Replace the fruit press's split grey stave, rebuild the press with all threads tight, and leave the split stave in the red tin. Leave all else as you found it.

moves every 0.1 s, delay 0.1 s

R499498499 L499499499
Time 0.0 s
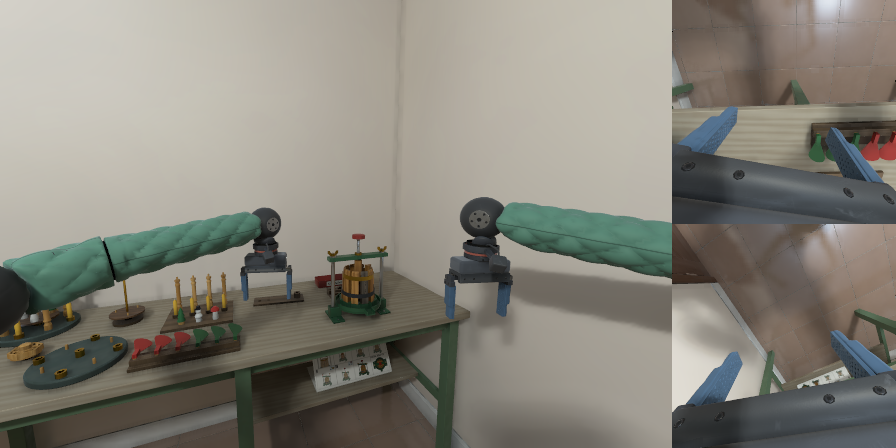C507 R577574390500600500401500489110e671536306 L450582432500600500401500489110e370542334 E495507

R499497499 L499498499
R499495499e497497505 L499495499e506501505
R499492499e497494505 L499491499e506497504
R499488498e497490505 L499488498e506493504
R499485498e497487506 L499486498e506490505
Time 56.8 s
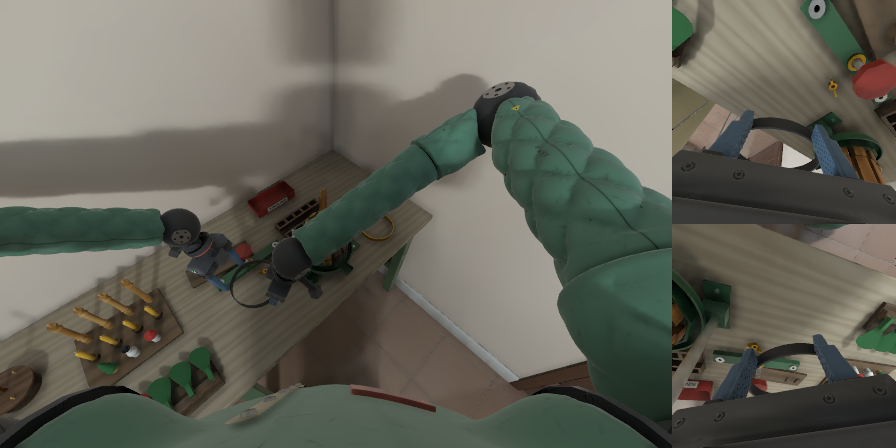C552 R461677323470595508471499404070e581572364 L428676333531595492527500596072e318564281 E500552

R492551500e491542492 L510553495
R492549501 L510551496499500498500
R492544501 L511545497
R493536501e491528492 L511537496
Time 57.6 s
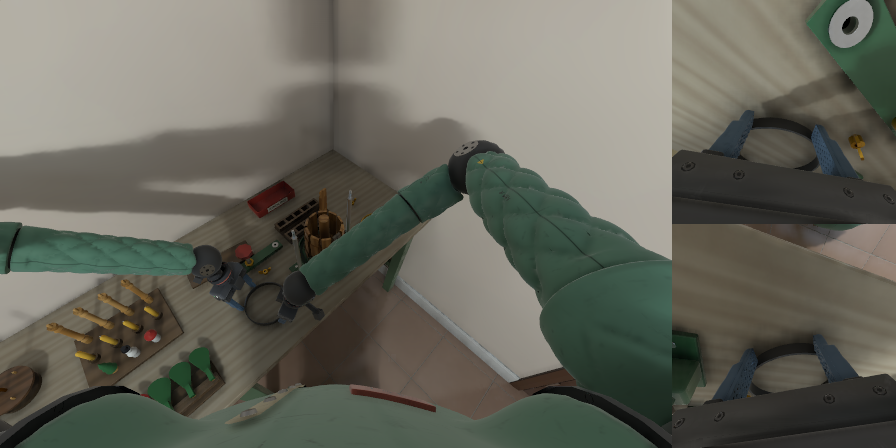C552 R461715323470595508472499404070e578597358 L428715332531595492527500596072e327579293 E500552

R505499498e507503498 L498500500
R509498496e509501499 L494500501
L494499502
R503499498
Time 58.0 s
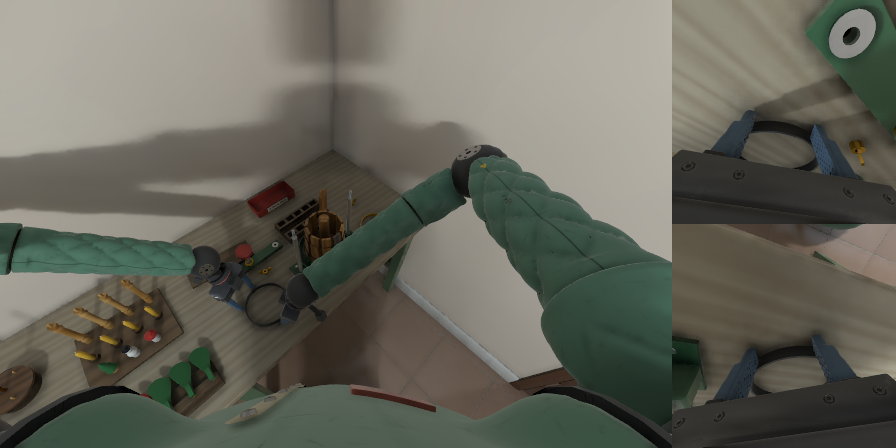C552 R463716323468594509472500404068e581599357 L426716333533594491527500596070e326579293 E500552

hold
hold
hold
hold
R502499499
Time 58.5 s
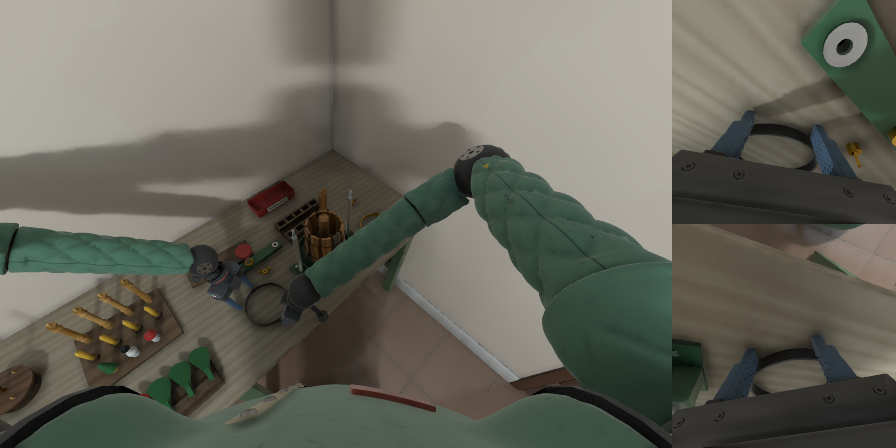C552 R464716323468594510473500404068e581599357 L426715333533594491527500596070e326579293 E500552

R503499499
R503499499
hold
hold
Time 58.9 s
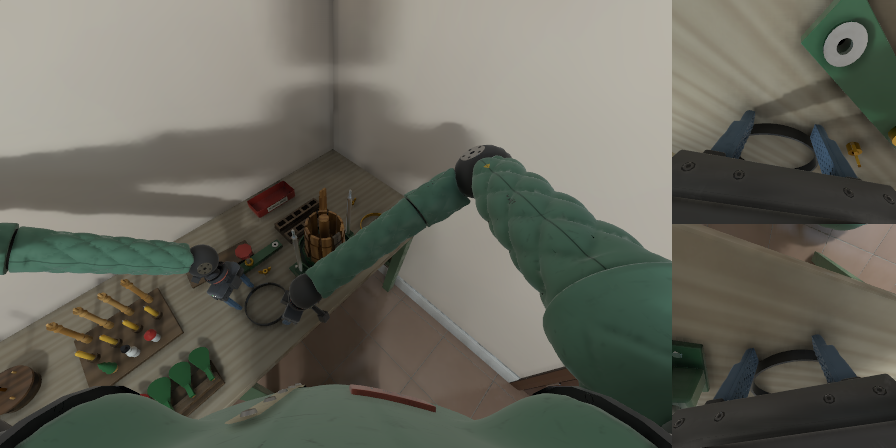C552 R464716323468594510473500404068e582599357 L426715333533594491527500596070e326579293 E500552

R501484500500501500500
R501467500500503500500
R501451500500508499500e504473508
R501441499499513498497e503469509
R501437499499516498500e502470508
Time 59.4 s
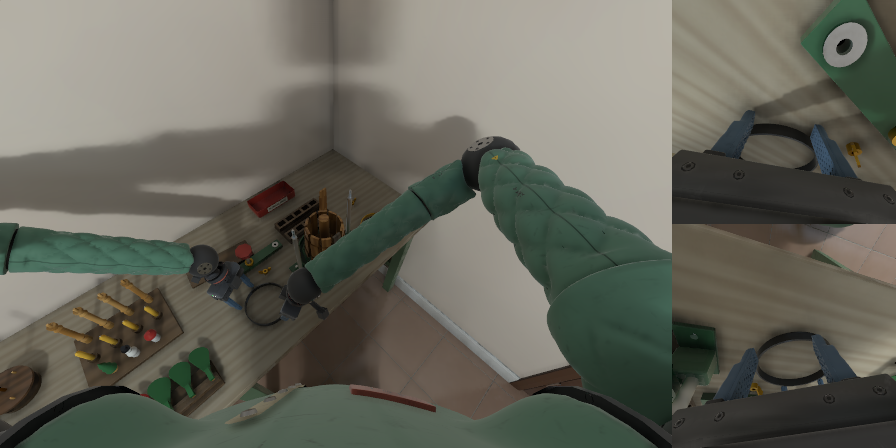C552 R464704323469594511467500406068e584593359 L426716333533594491527500596070e326579293 E500552

R502436500499518497500e502473507
R502436500498519497497e500471507
R502436500498521497493e498473506
R503436504498522497500e501471506
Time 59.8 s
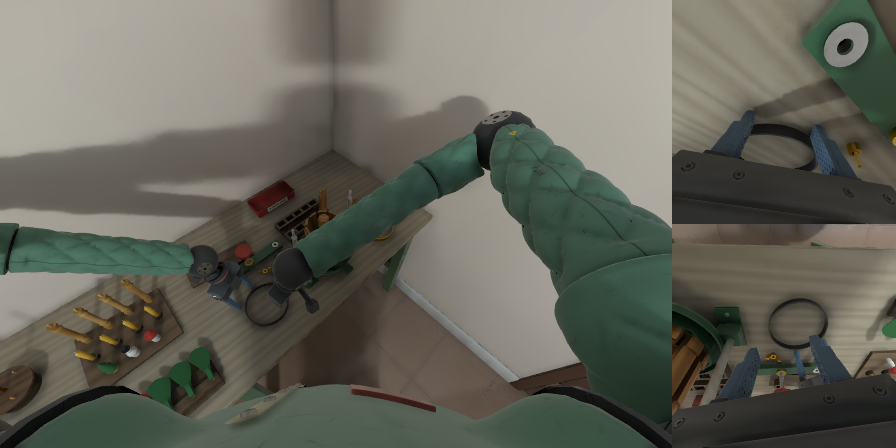C552 R465677323476596516444500417062e585580362 L426716333533594491527500596070e326579293 E500552

R505438509497523497496e502472504
R508444522497524498500e508471502
R510451534497525498497 L501496498
R513464547496525498500 L501484498500502501500
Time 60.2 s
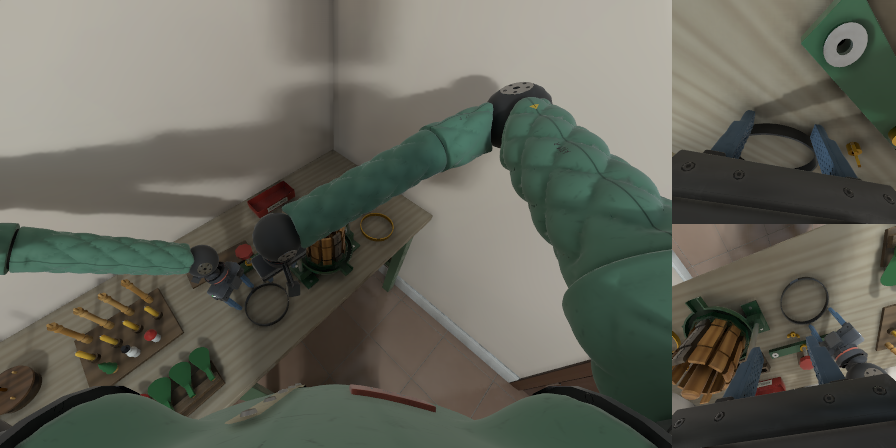C552 R467652328486597519420500440054e587568364 L426716333533594491527500596070e326579293 E500552

R515477555496525498496e520487497 L501468499501506501494
R516490559496526499500e517495496 L500451499502517503500e494475498
R515498560496526499496e514503496 L499441497502528504488e497470503
R515503560496525499500e510508497 L500437498503535505500e498472503
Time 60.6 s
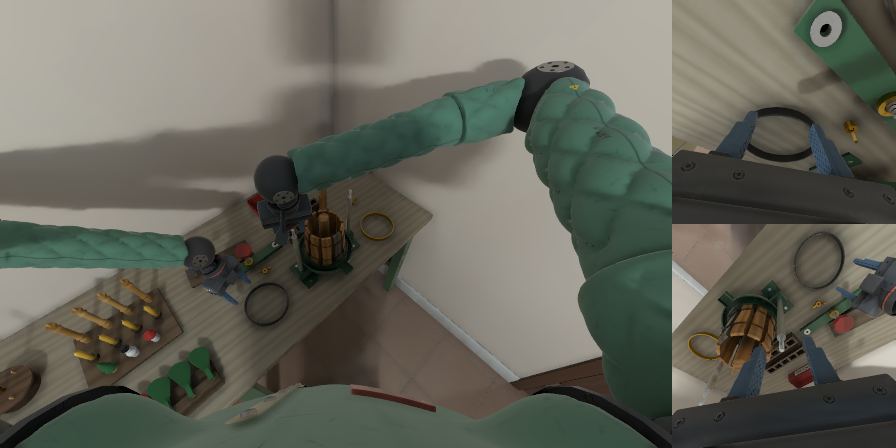C552 R472641351495599517403500475047e596561362 L426703333530595488538499592064e323573290 E500552

R516507559496525500496e506511497 L501438498504539505494e498482500
R515507559497525500500e504511498 L506440501505541505500
R515507560497524500497e500511499 L512444504505542505494
R515508560497523501500e496511500 L521450508506543504500
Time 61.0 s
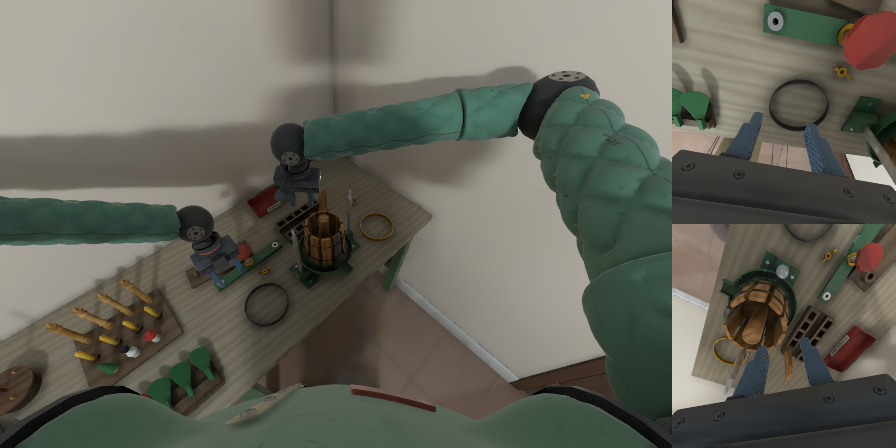C552 R477644376501599511401500512039e600564361 L426678333515597482581499559052e322563289 E500552

R515509560497523502497e492512501 L528453511506543503494
R514513558498522502500e490515501 L534459513506541501500
R513517555498521502500e485518502 L540463515507541500494
R511524547498518501500e481522502 L546467517507541499500
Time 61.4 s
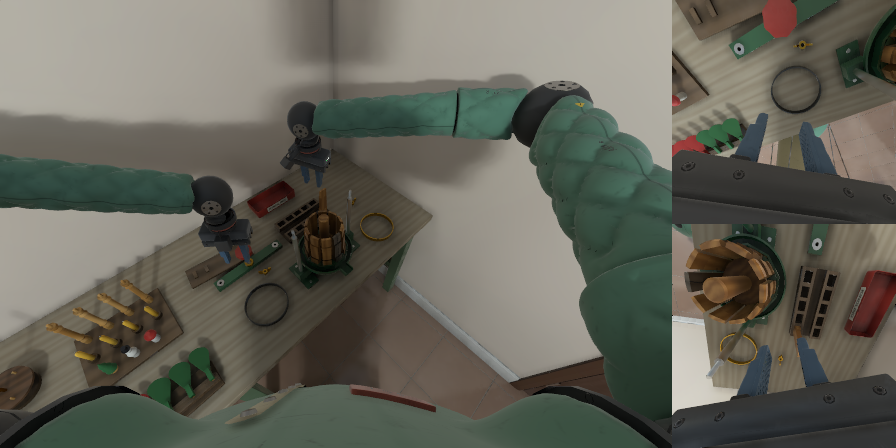C552 R483648402502600504410500544033e600568360 L436658338500599487600500501040e329553303 E500552

R508530537499515501496e479523502 L550471518506540498495
R505532525500512501500 L554474519505537497500
R504532515500510501500 L557477520505532497500
R502529508500507501500 L560478521503522497500
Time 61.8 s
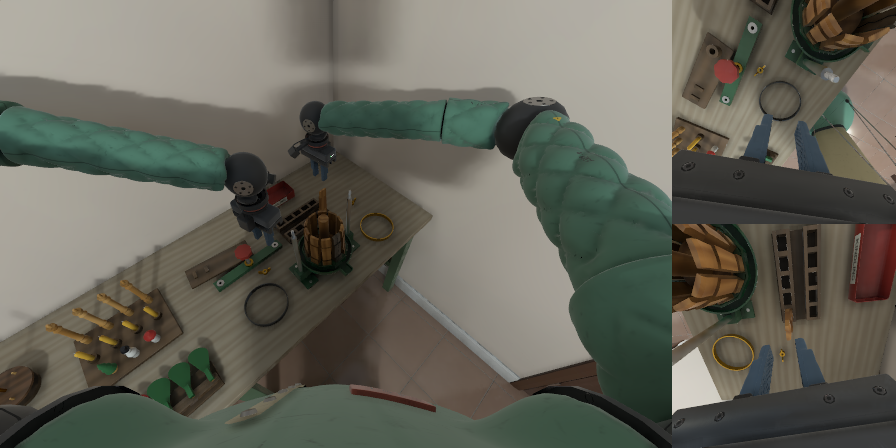C552 R486661419501600500424501564029e594576360 L456646346498600497584500445029e343546321 E500552

R501523503501505501500 L559483520501510499500
R500515500501504501500 L561491520e554500541
R501509499e491507500 L559501519501501499500e557504537
R501503499 L550515517
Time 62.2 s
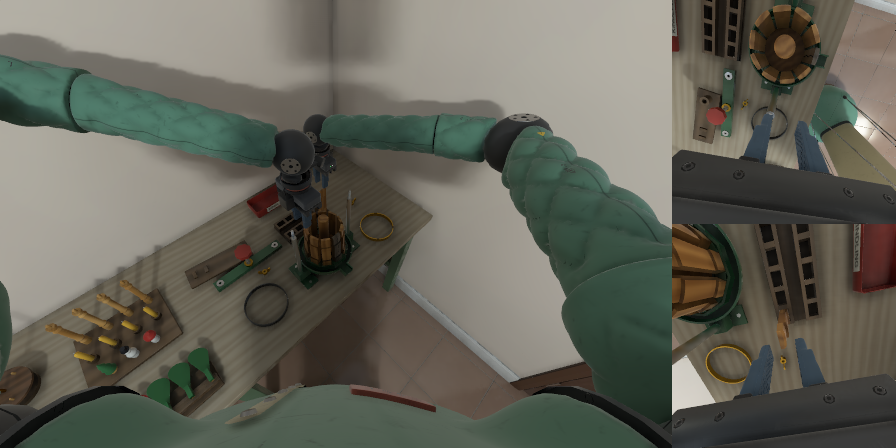C552 R486671422500600500430500571029e592583359 L482639355499600500570500429029e365542339 E500552

L540526513
L525535507
R500498499 L514535504
L505531501
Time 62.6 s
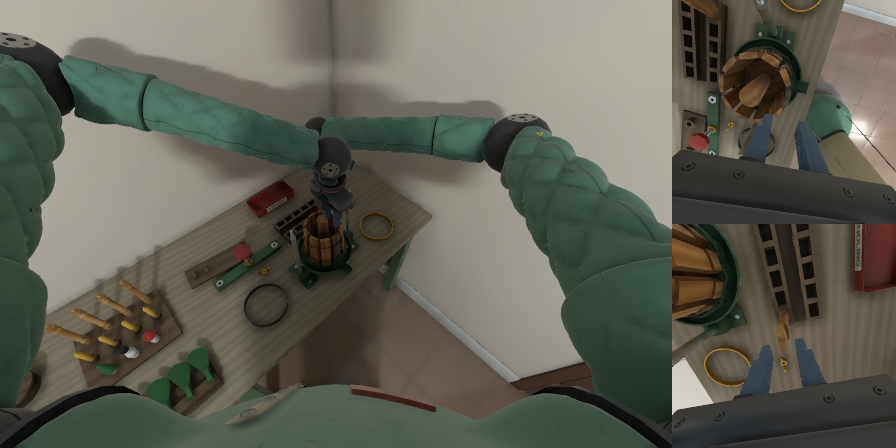C552 R486673422500600500430500571029e591583359 L498650362500600500570500428029e381549350 E500552

L502525499e510516504
L500517499e505511502
L501509499
L501504499
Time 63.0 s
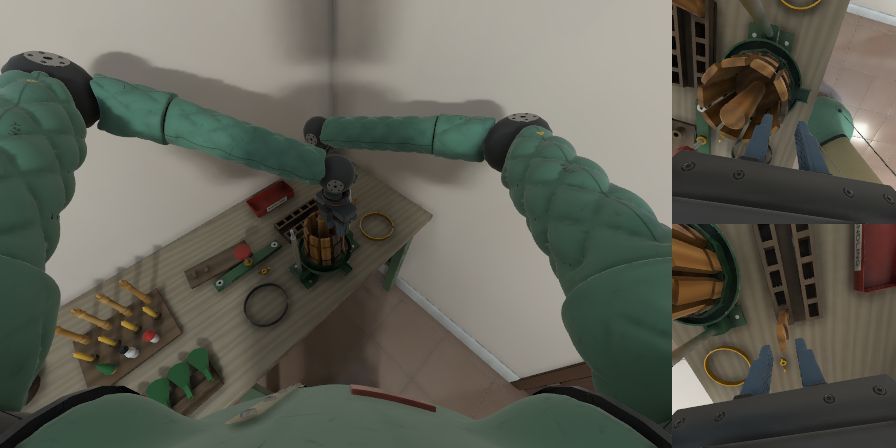C552 R486672422500600500430500571029e591582359 L500661362500600500570500428029e385555351 E500552

hold
hold
L500498499
hold
hold
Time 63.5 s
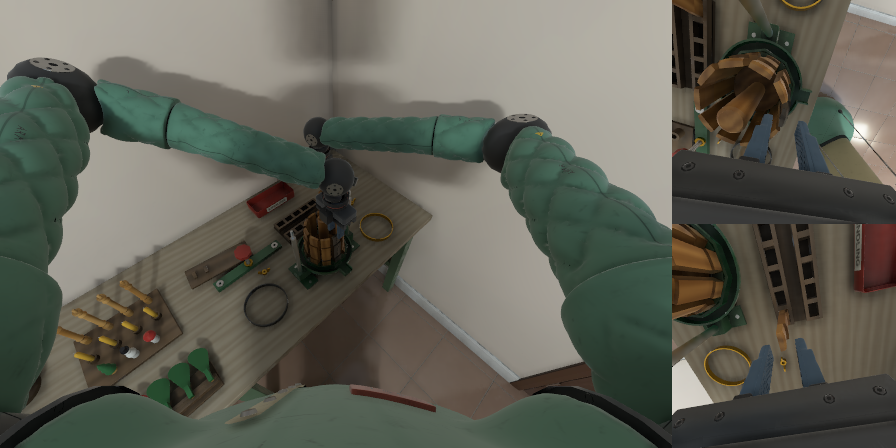C552 R486673422500600500430500571029e591583359 L500663362500600500570500428029e385557351 E500552

R500498499
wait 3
R501509498 L501510499500499501497
R502519497500501500495 L502521499500498501495
R502525497 L502526498
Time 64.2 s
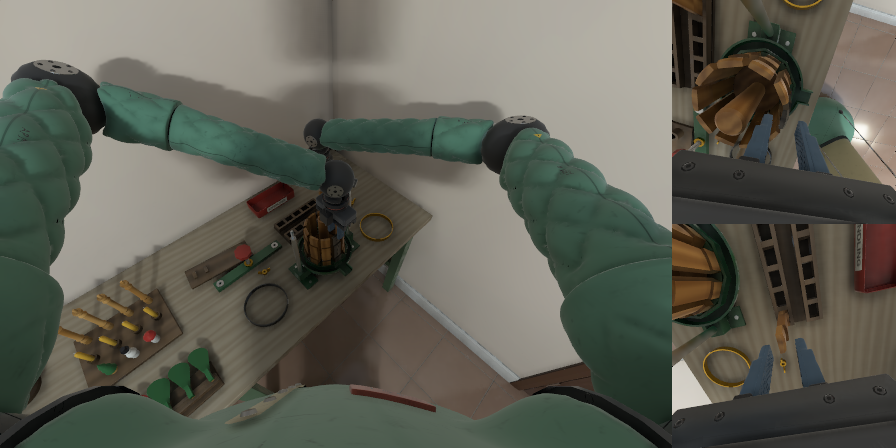C552 R486674422500600500430500571029e591584359 L500664363500600500570500429029e386558352 E500552

R501523499500500500493 L501523498
R501516499 L501515499
R500505499500500500478 L501506499500500499476
R500499498
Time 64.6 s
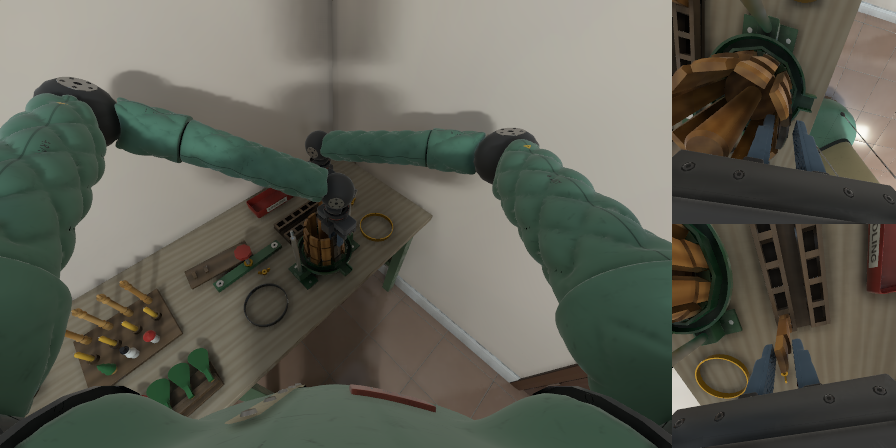C552 R486684421500600500430500572012e589589357 L500674362500600500571500429014e388564351 E500552

hold
hold
L501498499
L501492499
R501497499 L500482499
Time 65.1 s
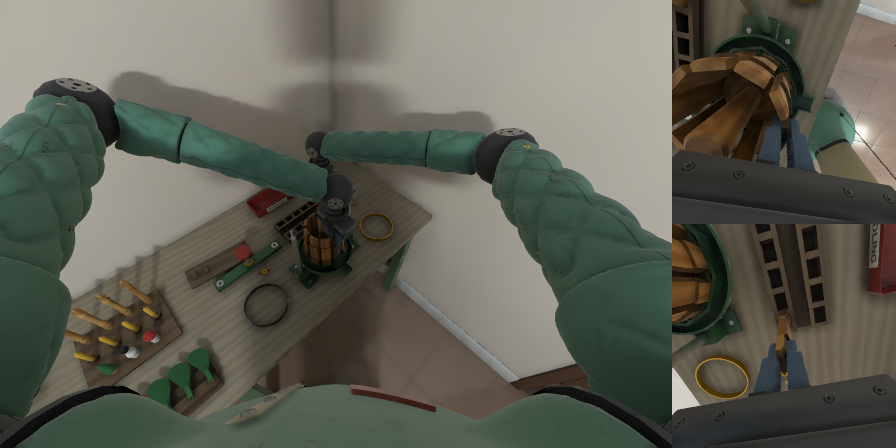C552 R486684421500600500431500572009e589590357 L500674363500600500571500430009e387565352 E500552

R501492499 L500467498
R501483499500499500500e497494502 L501454498e496474499
R500468498501495500500e499486504 L501443499e496467499
R500454499501488500500e501479505 L501436499e494465497
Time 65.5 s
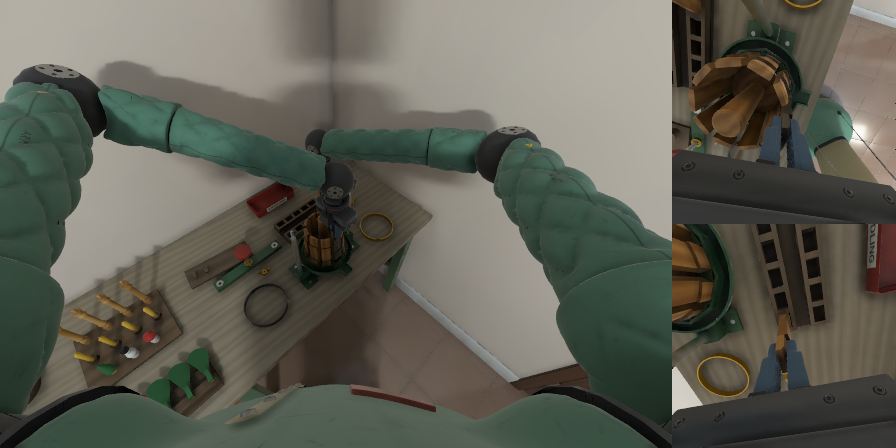C552 R486682421500600500430500572009e590588357 L500662362501600500571500430009e385557351 E500552

R501446498500477500500e502476505 L501436498e494468495
R502443498499467500500e503473505 L499438499501500500500e491469494
R502444495499461500500e504473504 L489442502503501500500e483471489
R502450490499460500500e505476503 L477451505505501499500e471477483
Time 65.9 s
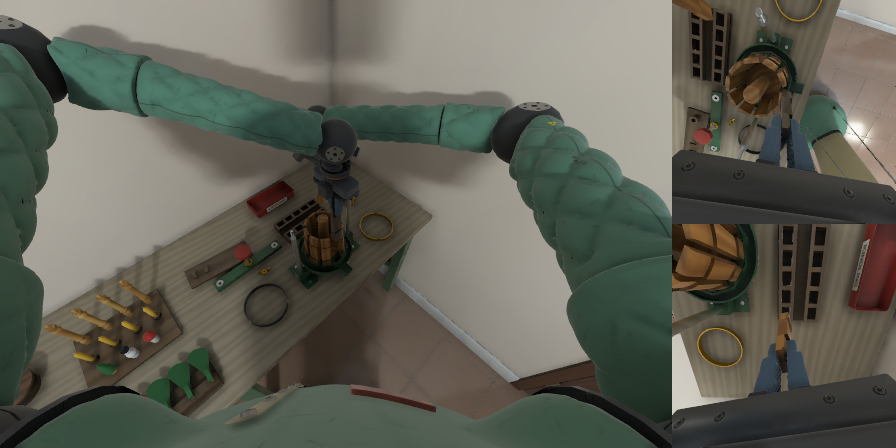C552 R486660421500600500411500546009e594575360 L500635362501600501571500430009e381540349 E500552

R503454484500459500500e508478501 L459466510506501498500e456486473
R504459480500460500500e509481499 L445484514507501498500e448497466
R505463476500460500500e511484498 L437499520508501498500e445508462
R507466473500460499500e511486497 L436509524509502498500e447514460
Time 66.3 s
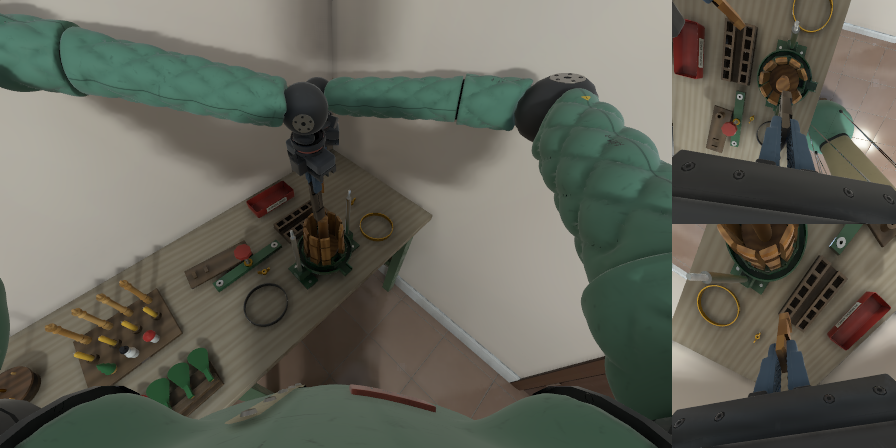C552 R487641415500600500401500488009e600563360 L484620367503599510570505429009e363532337 E500552

R508471470500460500500e513488497 L441517530510502497500e453518462
R509475467499460500500e513490496 L448519535511502497500
R511478466499460500500e514491495 L457519540511502498500
R511481464499460500500e513494495 L463519546511502498500
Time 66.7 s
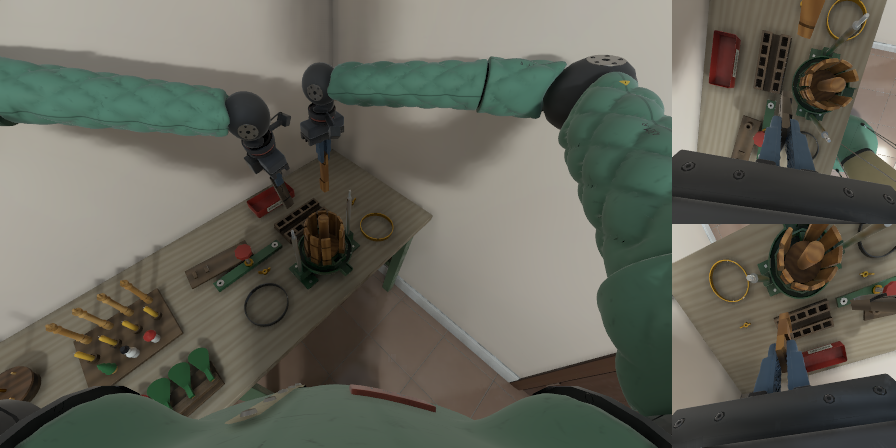C552 R491628404500600501425500434009e609556358 L459627379508597523568512428009e343538320 E500552

R511483462500459500500e513494495 L470520553511502497500e495510495
R510485461500460500500e513495495 L477522556511502497500e499522501
R511487459500459500500e513496494 L483525560512502497500e506528509
R511489457499460500500e513496494 L487530561512502496500e512527515
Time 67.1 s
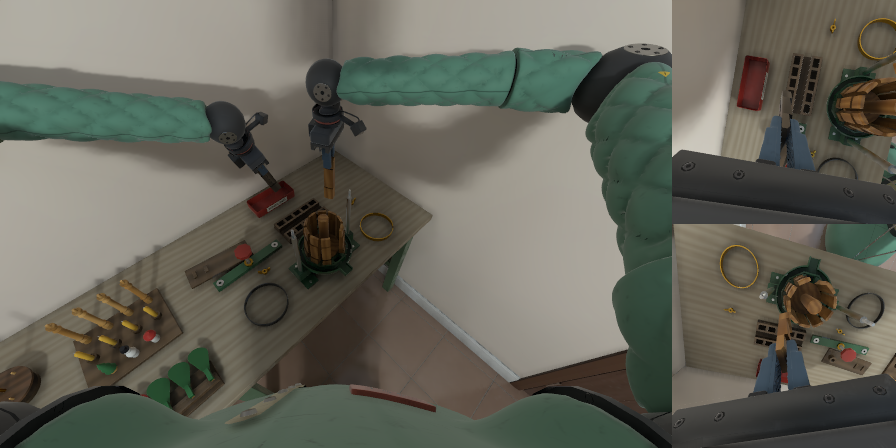C552 R495621388500600501475501403009e617552355 L444636401512592538566520428009e337544314 E500552

R511496454499460499500 L493536559511502497500
R512504454500460500500 L496540554510502497500
R511518460500463500500 L500542542509501497500
R509532468499466500500e505518497 L501543531508501497500e515521514
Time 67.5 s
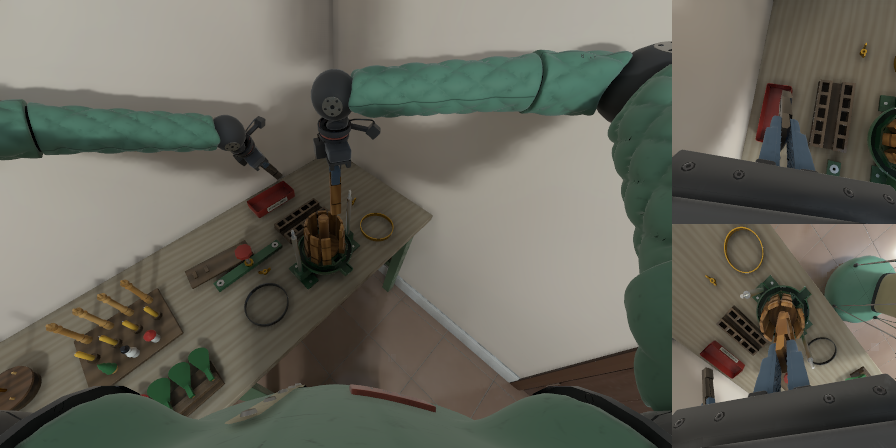C552 R499620372500600500526500403009e624551351 L439649423517586549565527429009e342555320 E500552

R505547480499473500500e499525500 L502540520507501498500e519533515
R502555490500481500500e495532501 L503535512505501499500
R501559496500490500500e493536501 L503531505504500499500
R501557498e491533501 L503523502503500499500
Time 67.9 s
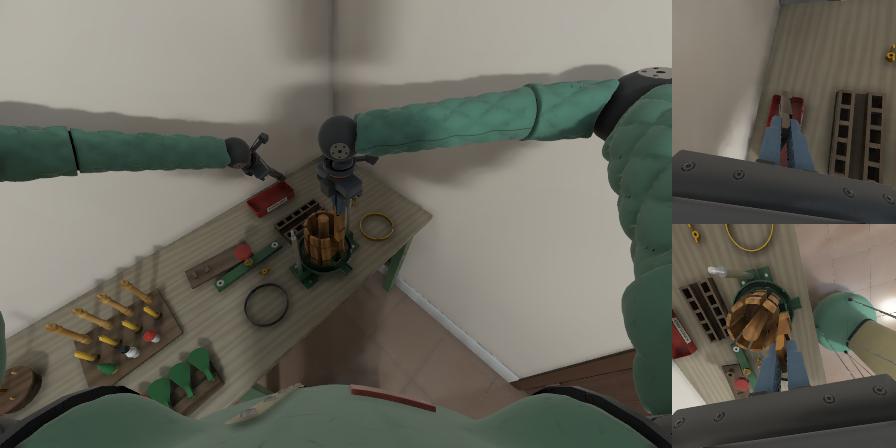C552 R502639361500600500568500426009e625560350 L438669436521579558565533431009e346567324 E500552

R501547499 L503514500
R502538498 L503508499501500500500
R502528498
R501519499
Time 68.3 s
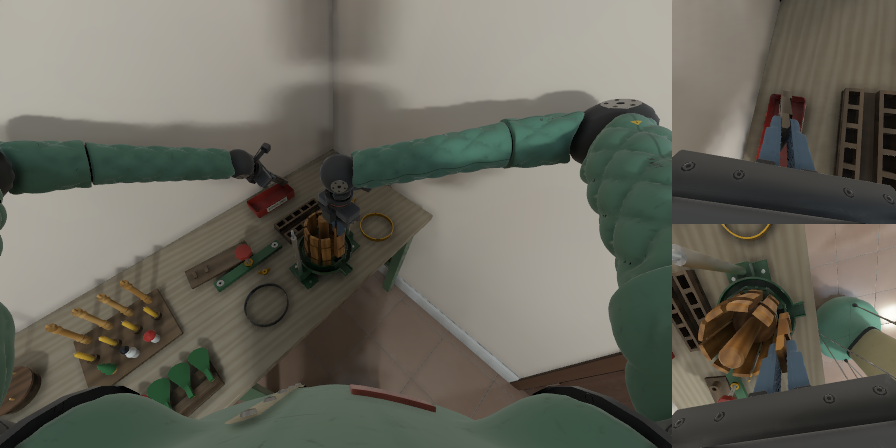C552 R502659360500600499570499429009e623572350 L438677437521577560565534432009e348573324 E500552

R500508499
L501499499
hold
hold
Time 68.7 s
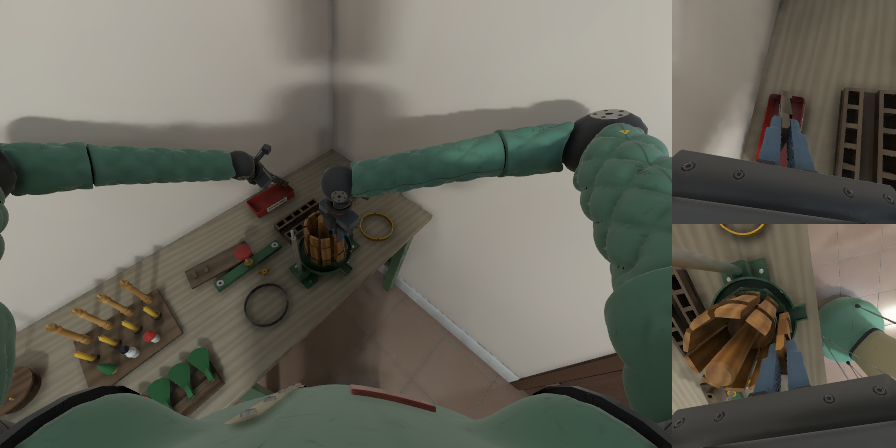C552 R502666361500600500570500428009e623575350 L438677437521577560565534433009e348574324 E500552

R496503503 L502510497
R492507507500500499500 L503522496
R494509505 L500531496
R499509501 L495531496
